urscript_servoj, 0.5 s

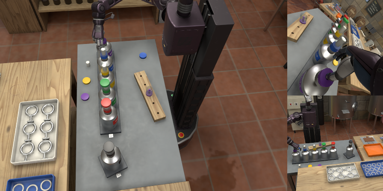R joints 62 60 -68 104 101 -63 -44, 452 -167 193, 0 0 -100, 18 98 0, 50, tips 13 8 105, 20 71 105, 6 71 106, -8 34 55, -18 33 48. Torso joints 701. Base. Camera 369 866 1250, -10 -52 -85, -99 12 4
servoj([1.0756, 1.0412, -1.1850, 1.8126, 1.7547, -1.0917, -0.7715])
rq_move(95)
set_thumb([0.013, 0.008, 0.105])
set_index([0.020, 0.071, 0.105])
set_middle([0.006, 0.071, 0.106])
set_ring([-0.008, 0.034, 0.055])
set_little([-0.018, 0.033, 0.048])
set_torso([0.701])
set_base([0.000, 0.000, 0.0000])

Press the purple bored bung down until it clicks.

servoj([1.0456, 1.0344, -1.1907, 1.7884, 1.7483, -1.0681, -0.8035])
rq_move(96)
set_little([-0.018, 0.033, 0.050])
set_base([0.000, 0.000, 0.0001])
